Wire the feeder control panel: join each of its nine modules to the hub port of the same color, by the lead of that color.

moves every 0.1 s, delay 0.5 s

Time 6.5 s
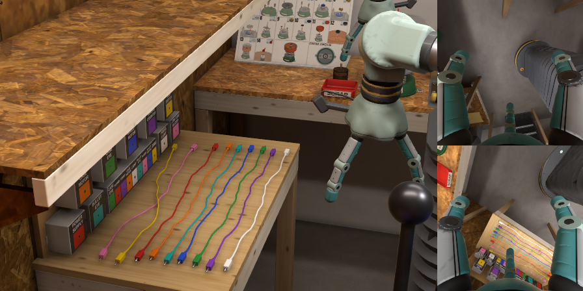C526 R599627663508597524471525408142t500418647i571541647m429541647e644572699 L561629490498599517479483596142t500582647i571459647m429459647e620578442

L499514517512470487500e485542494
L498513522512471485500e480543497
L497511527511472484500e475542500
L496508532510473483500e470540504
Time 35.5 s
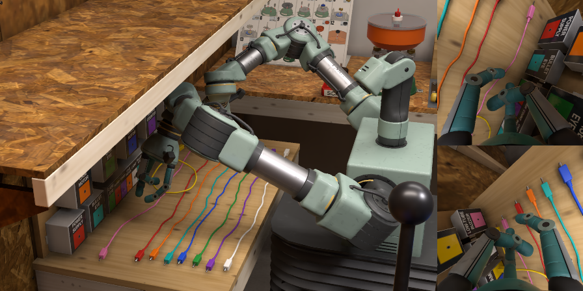C526 R495695690493581558509558419028t500528602i517510647m483510647e552629696 L451694593461584463445447436029t500472602i517491647m483490647e497634548

R501506502500510500500 L495513489498490500500
R502503501500506500500 L499508496
hold
hold
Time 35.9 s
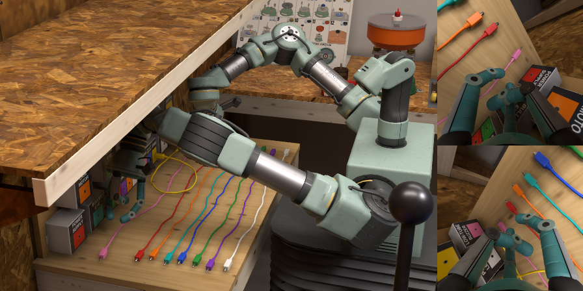C526 R494699688509581558487558420028t500528602i517510647m483510647e545632691 L439697573480582447471443423029t500472602i517491647m483490647e494639549

hold
hold
hold
hold
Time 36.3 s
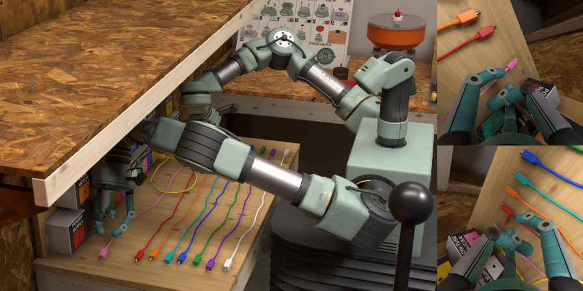C526 R494701688516581556477558422029t500528602i517510647m483510647e544634690 L437701569486581443480441421029t500472602i517491647m483490647e493642551

hold
R501499501
L501499500
hold
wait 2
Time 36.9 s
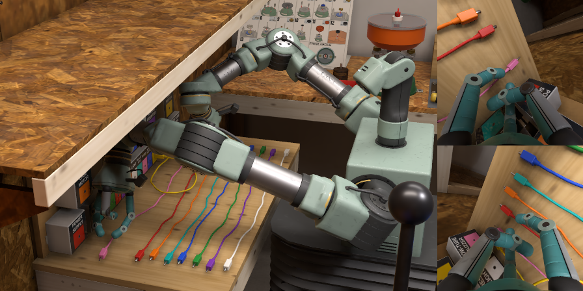C526 R495701688516581556477558422029t500528602i517510647m483510647e544634690 L437701569486581443480441421029t500472602i517491647m483490647e493643551

L501502496
L501507492500501501500
L500513488500502501500
L500515487
L500513490
L500510494
